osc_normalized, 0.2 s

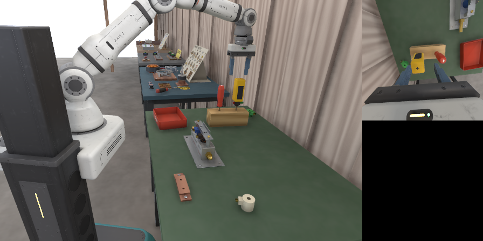R 406 -577 1108, 0 0 -100, -26 96 0, 59. Base. Camera -617 -439 1310, 91 11 -41, 12 -99 2

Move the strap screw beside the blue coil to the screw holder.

[-0.216, 0.174, -0.070, -0.002, 0.000, 0.009, 0.64, 0.000, 0.000, 0.000]
